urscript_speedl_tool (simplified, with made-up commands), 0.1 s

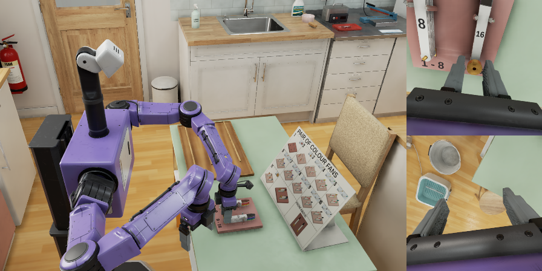R -8 859 739, 0 100 0, 66 0 75, 94. L 98 1056 1005, 0 100 0, 17 0 -99, 33. Base. Camera 1910, 1 56 83, 100 -1 0

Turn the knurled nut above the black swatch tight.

right: speedl(in_tool([0.000, 0.000, 0.000, 0.00, 0.00, 0.00]), a=5)
right: rq_move(0)
left: speedl(in_tool([0.000, 0.000, 0.000, -0.01, -0.01, -1.96]), a=5)
left: rq_move(166)
set_base([0.000, 0.000, 0.00])
